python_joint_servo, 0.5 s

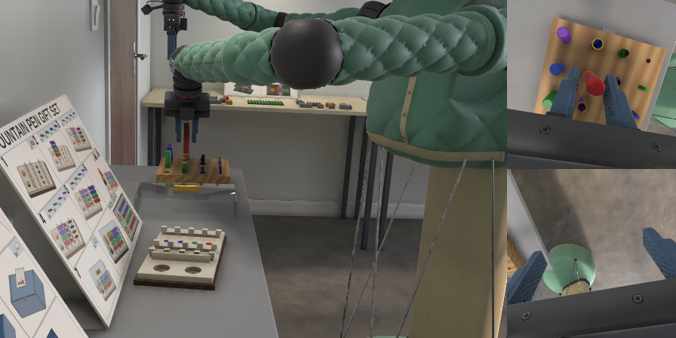R joints 128 93 -114 116 -86 103 -137, 551 -632 306, 0 0 -100, -34 -94 0, 110. L joints 86 12 -96 102 92 -63 -20, 622 -262 123, -12 -36 -93, -95 31 0, 28. Torso joints 646. Camera 1089 1123 422, -42 -87 -25, -91 42 5
right.servo_j([2.227, 1.630, -1.988, 2.023, -1.506, 1.794, -2.386])
right.gripper.move(0.110)
left.servo_j([1.507, 0.201, -1.679, 1.772, 1.610, -1.096, -0.349])
left.gripper.move(0.028)
torso.move(0.646)

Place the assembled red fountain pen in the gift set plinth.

right.servo_j([2.227, 1.633, -1.989, 2.021, -1.508, 1.793, -2.390])
left.servo_j([1.286, 0.296, -1.523, 1.740, 1.796, -0.955, -0.767])
